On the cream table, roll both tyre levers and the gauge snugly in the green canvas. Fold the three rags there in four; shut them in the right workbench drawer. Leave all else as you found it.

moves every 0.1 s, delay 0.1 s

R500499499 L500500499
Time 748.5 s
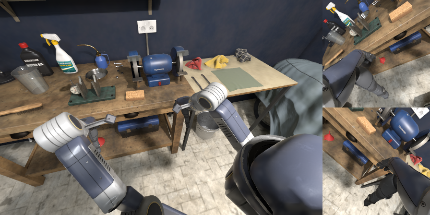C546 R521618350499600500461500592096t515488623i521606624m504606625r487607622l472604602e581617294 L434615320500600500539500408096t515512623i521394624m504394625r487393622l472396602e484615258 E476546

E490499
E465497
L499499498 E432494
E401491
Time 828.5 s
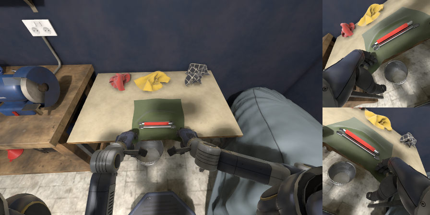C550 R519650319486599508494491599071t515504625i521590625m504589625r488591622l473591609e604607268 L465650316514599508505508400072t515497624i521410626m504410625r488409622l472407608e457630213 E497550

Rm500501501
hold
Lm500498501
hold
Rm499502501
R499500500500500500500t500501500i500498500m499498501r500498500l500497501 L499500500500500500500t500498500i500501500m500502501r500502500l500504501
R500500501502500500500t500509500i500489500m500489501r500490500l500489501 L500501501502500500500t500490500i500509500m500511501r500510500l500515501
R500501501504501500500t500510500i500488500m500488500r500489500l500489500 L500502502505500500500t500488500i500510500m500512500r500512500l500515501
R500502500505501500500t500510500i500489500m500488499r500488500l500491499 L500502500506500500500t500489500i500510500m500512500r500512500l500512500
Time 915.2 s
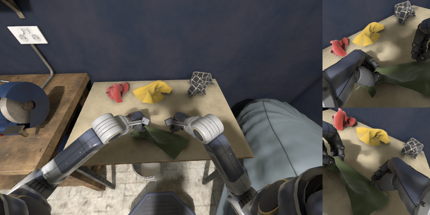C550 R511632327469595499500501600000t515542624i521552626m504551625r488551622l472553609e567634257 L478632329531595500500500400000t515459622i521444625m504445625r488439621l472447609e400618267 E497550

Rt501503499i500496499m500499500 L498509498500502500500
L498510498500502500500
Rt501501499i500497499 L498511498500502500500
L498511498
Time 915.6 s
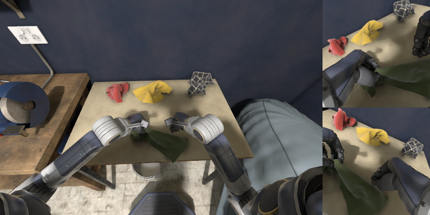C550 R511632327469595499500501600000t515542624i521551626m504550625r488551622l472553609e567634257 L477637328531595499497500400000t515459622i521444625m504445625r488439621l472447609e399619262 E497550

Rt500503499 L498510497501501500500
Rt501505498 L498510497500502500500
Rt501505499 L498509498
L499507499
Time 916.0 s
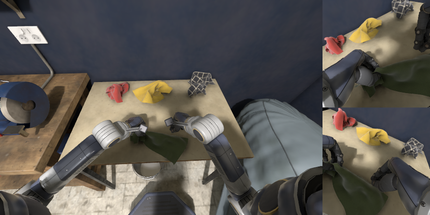C550 R511632327469595499500501600000t514541624i522550626m504550625r488551622l472553609e567634257 L476641328531595498495500400000t515459622i521444625m504445625r488439621l472447609e398620258 E497550

L499505498
Rt500503499i500500499 L499505498t501489496i500509497
L499505498t501495498i500506498m500503499r500499501
L499505498t500497499i500504499m500502499
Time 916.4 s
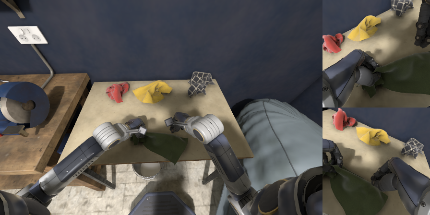C550 R511632327469595499500501600000t514540624i522549625m504550625r488551622l472553609e567634257 L475644327531595498495500400000t516459623i521445625m504445625r488439621l472447609e398620256 E497550

hold
L500501499
Ri500501500 Lr500501500
hold
hold
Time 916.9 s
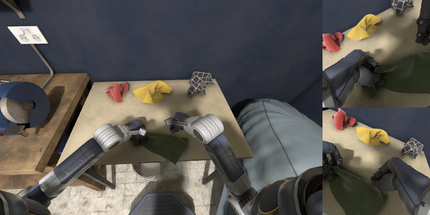C550 R511632327469595499500501600000t514540624i521549625m504550625r488551622l472553609e567634257 L475645327531595498495500400000t515460623i521445625m504445625r488440621l472447609e398621256 E497550

Lr500501500
hold
hold
Lr500501500
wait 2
Rt500503499 Lt500497499i499502499m500501500r500499500l500499500
Lt500506501i500494501m500493501r500494500l499492501
L500499500t500516502i500485501m500486501r500490500l499484501
Lt500520502i500482501m500487500r500490500l500481500
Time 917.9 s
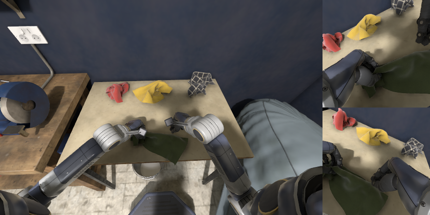C550 R511632327469595499500501600000t514540624i521549625m504550625r488551622l472553609e567634257 L475645327531595498495500400019t515469624i521436626m504436626r488433621l471436610e398621256 E497550

Lt500515501i500486500m500487500r500490500
L500500499l501491499
Ri500502500 Ll501495499
Lr500499500
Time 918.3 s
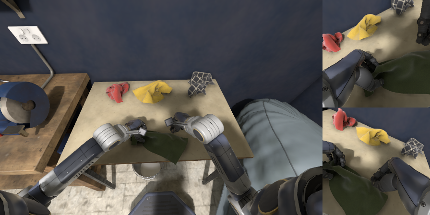C550 R511632327469595499500501600000t514540624i521549625m504550625r488551622l472553609e567634257 L475645327531595498495500400040t515480625i521426626m504426625r488425621l472424609e398620256 E497550

hold
hold
Rt501504498 L500499499
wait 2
Rt501505499i501501500
L498496500
L496490500
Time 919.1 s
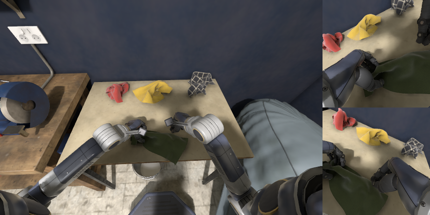C550 R511632327469595499500501600000t514540624i522549625m504550625r488551622l472553609e567634257 L475644327531595498495500400040t515481625i521425626m504426625r488425621l473423609e398620256 E497550

Rt500504499 L495485500
Ri500502500 L494483500e493493507
Rt500503499 L492484500501500501500e492492507
L489487500501499503500e493493506
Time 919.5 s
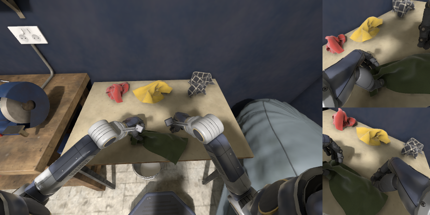C550 R511632327469595499500501600000t514540624i522549625m504550625r488551622l472553609e567634257 L472638328530595499495500400040t515481625i521425626m504426625r488425621l473423609e395617258 E497550

L487488499500498504500e495493505
L486489499500497505500e495492505
L486489499500498505500
L486489499500498505500
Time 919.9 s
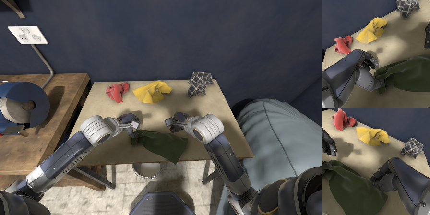C550 R511632327469595499500501600000t514540624i522549625m504550625r488551622l472553609e567634257 L466634328525597500498500400040t515481625i521425626m504426625r488425621l473423609e393615260 E497550

L489491499500498504500
L494495500
hold
hold
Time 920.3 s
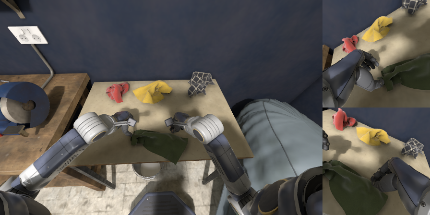C550 R511632327469595499500501600000t514540624i522549625m504550625r488551622l472553609e567634257 L462631328521598500500500400040t515481625i521425626m504426625r488425621l473423609e391613261 E497550

L501500499
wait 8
R501500496501493499500i501503501 L502501497501506501500t500499500i500501500m500501500r500501500l500501500
R502501493501487497500t500498499i501507501m500505500r499504500l499505501 L503502496502513503500
R502502492501485497500t500487500i502517502m500516502r499511500l499511501 L503502495502515504500
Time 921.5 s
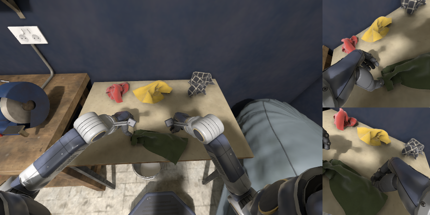C550 R511632326470595498493500600000t514540624i522550626m504550625r488551622l472553609e567634256 L463632327519598500493501400039t515480625i521426626m504426625r488425621l473424609e390612260 E497550

R502502492502484497500t500479500i500521500m500518500r500516500l500519500 L503502495501515504500
R502502491502484497500t500481500i500520499m500512499r500518500l501517499 L504503495501516504500
R501501491501484497500i499512499m500510499e509498501 L504502495502516504500
R501501492501484497500t501496500r500507500l501506499e512497504 L503502495502515503500
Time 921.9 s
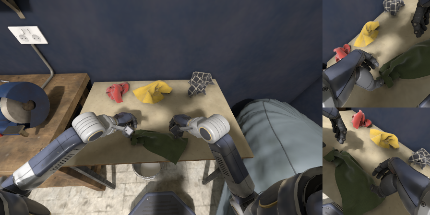C550 R512633323476597494470498595033t514521624i522571626m504567625r487569622l472572609e569634254 L464633326513599498470502405038t515480625i521426626m504427625r488426621l473424609e387608261 E497550

R502502492501484497500e511497503 L503502496502515503500
R502502492501485497500t501501500i499500499m500502500e510497502 L504503495501515503500
R502502491501485497500t500501500e511496503 L504503495501515504500
R502502491502484497500t500501500i499499499e511496504 L504502495502515504500
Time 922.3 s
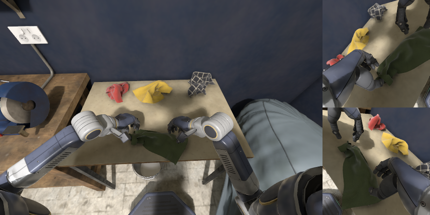C550 R512634319484598491446499584039t515520624i521574625m504573625r487574622l473576609e574632255 L465634324506600498446502416038t515480625i521426626m504427625r488426621l473424609e384604262 E497550

R501502492502484498500e511496505 L504502495502515503500e494488506
R501501492501485498500e511495506 L503502495502515503500
R502502491501485497500 L503502495502515503500
R501504491502484498500 L503504496501515503500
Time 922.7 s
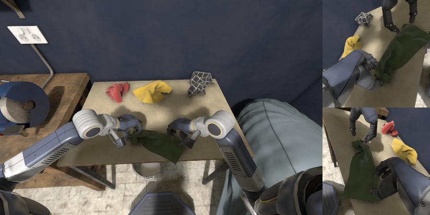C550 R513635316490599490427500568038t515520624i521573625m504573625r487574622l473576609e578630257 L466635322501600500428501431038t515480625i521426626m504427625r488426621l473424609e381599264 E497550

R499505490503483499500 L502506497501515502500
R498506490503483499500 L502506497502515500500
R498506490503483499500 L501506498502515500500
R498506490503483499500 L501506498502515501500
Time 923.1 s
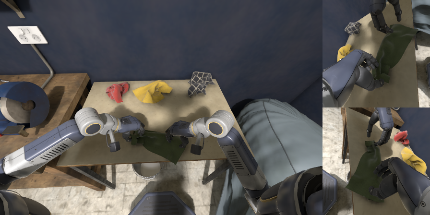C550 R513637312494600492414499550038t515520624i521573625m504573625r487574622l473576609e580629257 L467638321500600502416501446038t515480625i521426626m504427625r488426621l473424609e380596265 E497550

R499506489502483499500 L502506498502515501500
R499506490502483499500 L502506497502515500500
R499506490503483499500 L501506497502515500500
R498506489503483499500 L501506498502515501500e500495507
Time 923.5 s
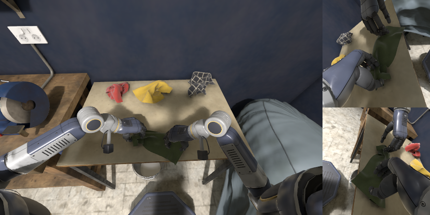C550 R512640308497600495403499526038t515520624i521573625m504573625r487574622l473576609e583628258 L467640321500600505405501467038t515480625i521426626m504427625r488426621l473424609e380595266 E497550

R498506489503483499500 L502506498502515501500
R499507490503483499500 L502506498502515501500
R499507491502484499500 L501507497502514501500
R499509494501490500500 L501510498501509501500
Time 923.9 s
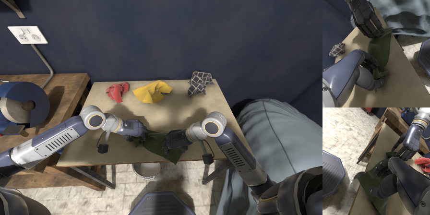C550 R511643305500600500400500501038t515520624i521573625m504573625r487574622l473576609e585626260 L468643320500600508401500490038t515480625i521426626m504427625r488426621l473424609e381595269 E497550

R500512497 L500512499
R501508499 L500508499
hold
R500500499 Lm500499500
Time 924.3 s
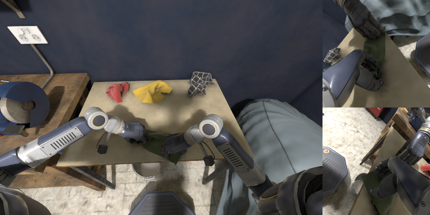C550 R511647304500600500400500495038t515520624i521573625m504573625r487574622l473576609e585627258 L468647320500600509400500495038t515480625i521426626m504428625r488427621l473424609e382596269 E497550

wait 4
Lm499498501
hold
Lr499499501
hold
Lr500499501
hold
hold
Lm501498500r500499500
hold
hold
Lr500499499
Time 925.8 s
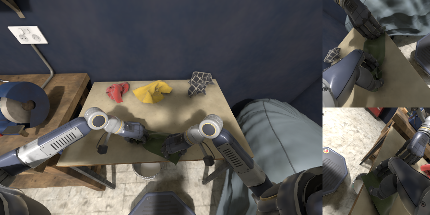C550 R511647304500600500400500495038t515520624i521573625m504573625r487574622l473576609e585627258 L468647320500600509400500495039t515480625i521426626m504426625r487426621l473424609e382596269 E497550

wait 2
Lm500499501r500499500
hold
R500502499 L501502500
R499504499 L501504501r500499501
R499504499 L500505501
R499504499 L500504502
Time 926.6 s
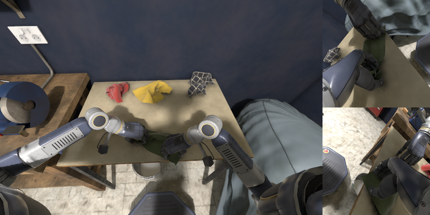C550 R510648304500600500400500495038t515520624i521573625m504573625r487574622l473576609e584627257 L468648321500600509400500495038t515480625i521426626m504427625r488426621l473424609e382597270 E497550

R499504499 L500505502
R500504499 L500506502m499498501
L500505501
Lm499497501
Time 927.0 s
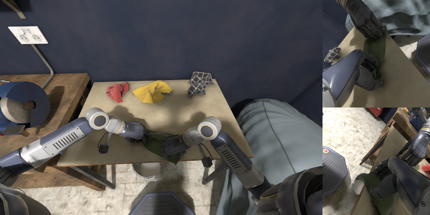C550 R510649304500600500400500495038t514520624i521573625m504573625r487574622l473576609e584628257 L468649322500600510400501495038t515480625i521426626m504428625r488427621l473424609e383597270 E497550

Rt501501501i500500501
Lm499496502r500497501
R500502500500500499500m500501501 Lm499496502
Ri500501500 Lm499495502
hold
Lm500495502r500497501
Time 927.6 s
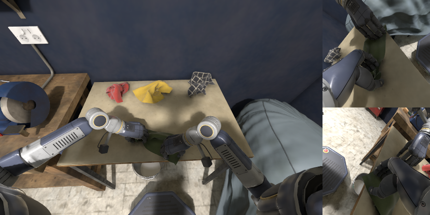C550 R510649304500600500400500495038t515520625i521572625m504573625r487574622l473576609e584627257 L468649322501600510400501495038t515480625i521426626m504428625r487427621l473424609e383597270 E497550

R501502500t501507500i500495500m500495500r500495500l500494500 Lt500494500i500506500m500503501r500504501l500506500
L500503500m500504501r500504500
R501501500i500495500m500495500r500495500l500494500 Lt500494500i500506500m500504501r500505500l500506500
Rt500507499i500495500m500495500r500495500l500495500 L500501500t500495500i500506500m500505500r500505500l500505500
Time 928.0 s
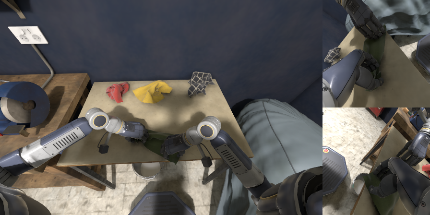C550 R510649304500600500400500495030t515524625i521569625m504570625r487569622l473571609e584627257 L468649322500600509400501495029t515475625i521432626m504432625r488431622l473429609e383597270 E497550

Rt500506499i500495500m500495500r500495500l500495500 Lt500495500i500506500m500505500r500505500l500505500
Rt500506500i500495500m500495500r500494500l500495500 Lt500495500i500506500m500505500r500505500l500505500
Ri500494500m500494500r500494500l500496500 Lt500495500i500507500m500505500r500505500l500504500
Rt500504500i500494500m500494500r500494500l500496500 Lt500495500i500506500m500505500r500505500l500504500
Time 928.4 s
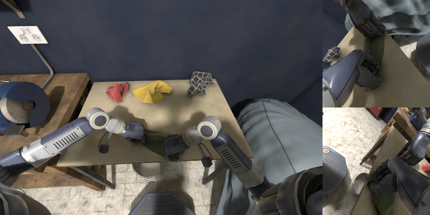C550 R510649304500600500400500495018t515531625i521564626m504565626r487563622l472565609e584627257 L468649321500600509400500495017t515469625i521438626m504437625r488437622l472435609e383597270 E497550

Rt500505500i500494500m500494500r500494500l500496500 L500501499t500495499i500507499m500505500r500505500l500504500
Rt500506500i500494500m500494500r500494500l500496500 Lt499494499i500507499m500505500r500505500l500504500
Rt500505500i500494500m500494500r500494500l500496500 L501501500i500506500m500504500r500505500l500504500
Rt499506499i500493499m500494499r500494500l500496500 L501502500i500505500m500504500r500505500l500504500
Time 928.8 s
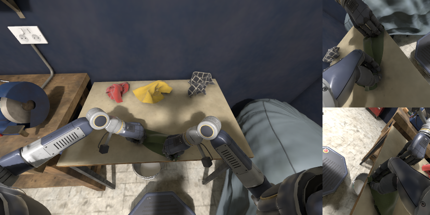C550 R510649304500600500400500495007t516536625i521557626m504558626r487556622l472560609e584627257 L468649321499600509400500495003t515463624i521447625m504444625r488443622l472440609e383597270 E497550

Rt499506499i500493499m500493499r500494500l500496500 Lt500497500i500505499m500504500r500505500l500504500
Rt500505500i500493499m500494500r500494499l500496500 Li500504499m500504501r500505500l500504500
R501502499t500505500m500494500l500495500 Lt500496501m500504501r500505500l500504500
R501502499t500505499i500497499m500498499l500493500 Lt500495500m500504500r500505500l500504500
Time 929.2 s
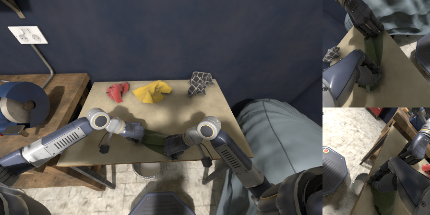C550 R510649304500600500400500495000t515538625i521551626m503553626r487549622l472555609e584627257 L468650322500600509400500495000t515461624i521451625m504449625r487449622l472445609e383597270 E497550

Rt500510497i500495498m501496498 L500503500t501494500m500504500l500505500
R502502500t501515495i499493497m501495497 L500503500t501493499
Rt501516495 Lt501494498i499504499m500501500
Ri499493498 L500502500t501489496i499507497m500502498
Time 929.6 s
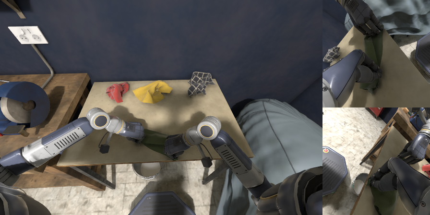C550 R510649304500600500400500495000t515538626i521549625m504552626r487548621l472549609e584627257 L468649322499600509400500495000t515460626i521450625m504452626r487453622l472450609e383597270 E497550

Lt502485495i499509497m500503498
hold
R501501499
hold
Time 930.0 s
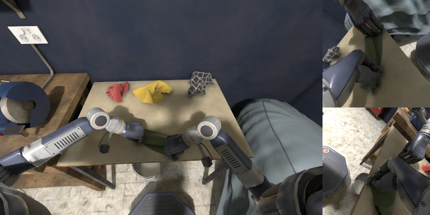C550 R510649303500600500400500495000t515539625i521550626m504552626r487548621l472549609e584627257 L468650322499600509400500495000t514458625i522450625m504452625r487453622l472451609e383597270 E497550

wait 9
R500502500
hold
Lt502488495
R501501499
hold
hold
hold
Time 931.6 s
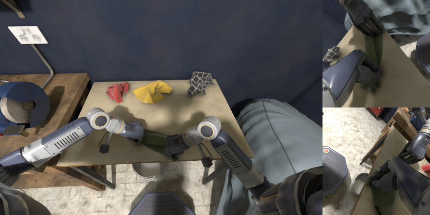C550 R510649303500600500400500495000t515539625i521550626m504552626r487548621l472549609e584627257 L468650322499600509400500495000t514458624i522451625m504452625r487453622l472451609e383597270 E497550

L500502499
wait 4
R501498500t502517494i499490497m500494498 L500498499t502485495i498510496m501503498
R501494500t502524490i498487494m501492496 L499493498t503479491i497513494m501505497
R501491500t502524490i498487495 L499490497t503478491i497514494
R502490500 L499489497t504478490
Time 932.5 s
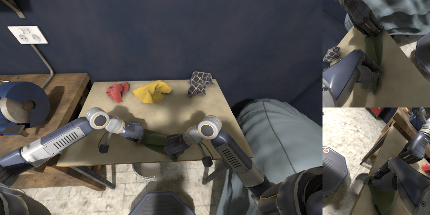C550 R510647303500600500400500495000t514543624i518550625m504551626r487547621l472549609e584627258 L468647321499600509400500495000t513457624i518449625m504452625r487453622l472451609e382596269 E497550

R502489502 L499489499
R502487505 L499488500m501506497
R503487507i502485494 L499488500
R504487507 L498489500
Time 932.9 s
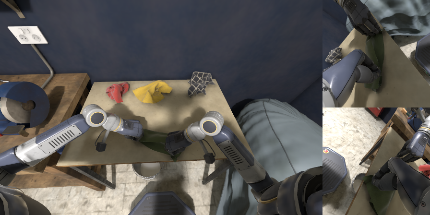C550 R511642306500600500400500495000t514543624i518551626m505551626r487547621l472549609e586625263 L467642321499600509400500495000t513457624i518450625m505452625r487453622l472451609e382594270 E497550

R504487507 L498488501t502493498i502503499m500499499r500496500l500496500
R503487506 L498489501
R501492503 L499494499t502492497m499500499l500497500
L500498499t502491497i500504498
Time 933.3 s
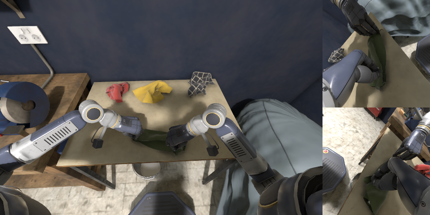C550 R513637308500600500400500495000t514543624i521550626m505552626r487547621l472549609e587623268 L466638322499600509400500495000t513458625i520450625m504450625r488450622l472447609e381593270 E497550

Lt502496499i501501499m500501500
Lt501497499i501500500
Lt501497499
Lt501498499i500499500m500499500
Lm500499500
Lt501497499m500499500
Lm500501500
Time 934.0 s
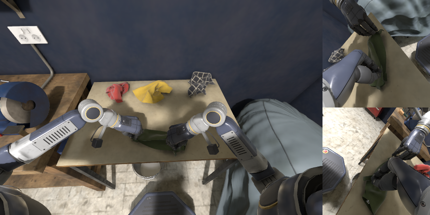C550 R512637308500600500400500495000t514543624i521550626m505552626r487547621l472549609e587623268 L466638322499600509400500495000t514459624i521451625m504449625r487449622l472447609e381593271 E497550

R501499500 L500498500i500498501m500501500
R503494504 L496494501t501501499i501491502m500496500r500495500l499495501
R505489509 L491490503t501512500i502485502m500484502r500486501l499486501
R505487512 L489488504t500521500i501479500m500481500r500481500l500482501e495491498
R505487512 L488487505t500520500i500480500m500487499r500486500l500487500e495491499
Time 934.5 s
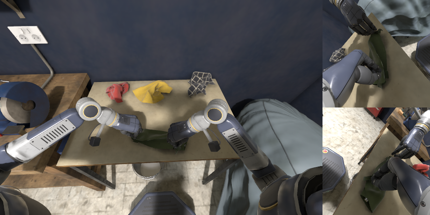C550 R514634311500600500400500495000t514543624i521550626m505552626r487547621l472549609e588620272 L464635323499600509400500495008t514465624i522443627m504441626r487440622l471438610e380591270 E497550

R506487512 L488487504t500512500i499486499m500490499r500491499l501491499e496493498
R506487512 L489488504i499494498r500494500l501494499e497494499
R506490515 L490491508t501501500r500496500e499495502
R506493518 L491494512t501499500r500498500e500495505
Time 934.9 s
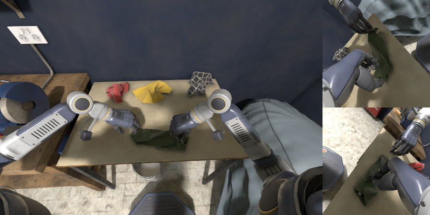C550 R516628317500600500400500495000t514543624i521550626m505552626r487547621l472549609e590616279 L459630325499600509400500495039t514481624i521427626m504428625r487427622l472426609e378588270 E497550

R505494520 L492496514
R505494521 L492496514
R505494520 L492496514
R506495520 L492496513
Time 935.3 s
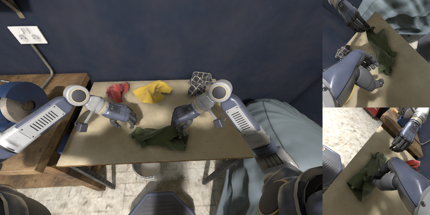C550 R519626326500600500400500495000t514543624i521550626m505552626r487547621l472549609e591611284 L455628332500600509400500495038t515480624i521426625m504427625r487426622l473424609e379586272 E497550

R506501520 L495497512
R506508521 L498498511
R506512522 L500500511
R507512522e499494507 L500500511
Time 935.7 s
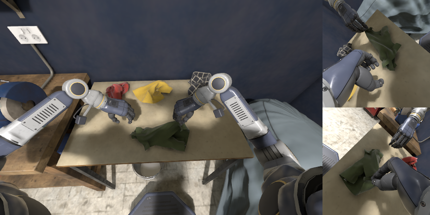C550 R521627336500600500400500495000t514543624i521550626m505552626r487547621l472549609e590609288 L453628337499600509400500495038t515480624i521426625m504427625r487426622l473424609e380586275 E497550

R507512522 L499499510
R506512522 L500499509
R505514518 L500500507
R504516514 L500501505
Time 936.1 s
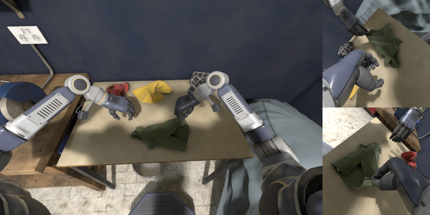C550 R524633346500600500400500495000t514543624i521550626m505552626r487547621l472549609e588607291 L453628342499600509400500495038t515480624i521426625m504427625r487426622l473424609e382586278 E497550

R503518512 L500502503
R503518511 L500502502
R503518511 L500501503
R503517511 L500501503
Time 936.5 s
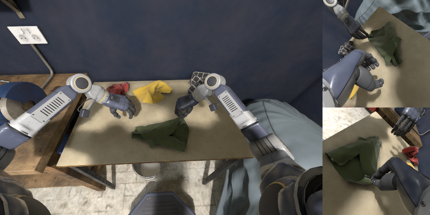C550 R526642352501600500400500495000t514543624i521550626m505552626r487547621l472549609e586608292 L453629344499600509400500495038t515480624i521426625m504427625r487426622l473424609e383586279 E497550

R502511506
R501504501
hold
hold
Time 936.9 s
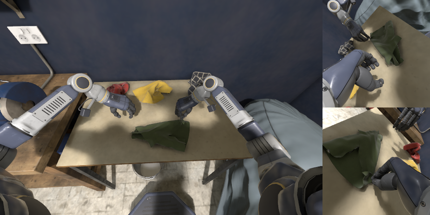C550 R526646354501600500400501495000t513544624i521550626m505550625r487547621l472549609e585609292 L453629345499600509400500495038t515480624i521426625m504427625r487426622l473424609e383586280 E497550

hold
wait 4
Lt500502501i499498501m500501499
Lt500510502i498488502m500513492r500508496l500503500
Lt500521501i496477501m501523477r501526481l503518494
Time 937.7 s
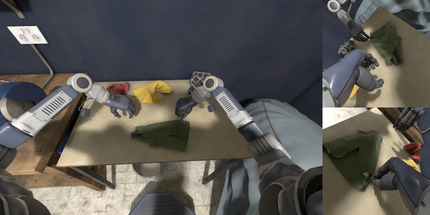C550 R526646354501600500400501495000t513544624i521550626m505550625r487547621l472549609e585609292 L453629345499600509400500495041t515483625i520423626m504430623r487428621l473425609e383586280 E497550

Lt500527498i495474498m502526459r502533461l506534478
Lt500523497i496480496m502515462r503523454l506533457
Lm501505475r502508465l502517461
Lm500501490
